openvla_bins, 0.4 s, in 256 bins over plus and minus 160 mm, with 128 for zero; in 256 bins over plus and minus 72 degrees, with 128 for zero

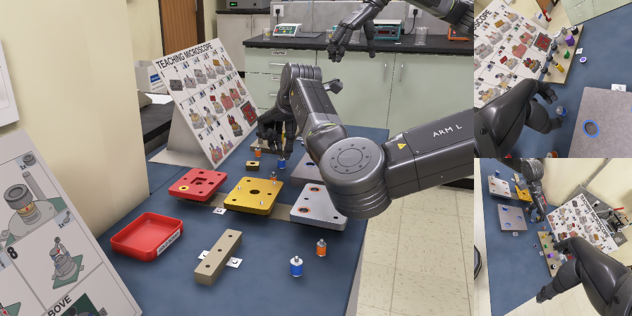R 328 -284 1160, 2 92 40, -92 17 -34, 96, tips 15 -12 123, 21 106 124, 4 106 125, -13 107 122, -28 104 102. L 110 -19 1028, 3 92 39, 38 35 -85, 36, tips 15 -21 124, 24 -73 125, 6 -72 125, -10 -40 66, -21 -39 59. Base. Camera 439, -2 -92 -40

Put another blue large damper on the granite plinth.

128 128 128 128 128 128 255 128 128 128 128 128 128 128 128 128 128 128 128 128 128 128 128 142 134 128 128 128 96 128 128 128 128 128 128 128 128 128 128 128 128 128 128 128 128 128 128
